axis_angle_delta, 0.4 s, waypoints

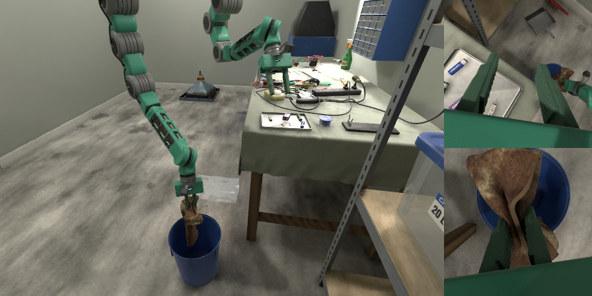R 414 -188 413, 29 -9 -95, -28 -96 0, 18. L 475 171 876, 59 -19 -79, -30 -95 0, 50. Base. Camera 1034 -395 1118, -74 43 -52, 50 86 -1

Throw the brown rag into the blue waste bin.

right position: 0.0 0.0 -1.7; rotation: -0.01 -0.10 -1.00 1.3; gripper: 1.0
left position: 0.0 0.0 0.0; rotation: -0.57 0.59 -0.57 0.1
base: 0.0 0.0 0.0
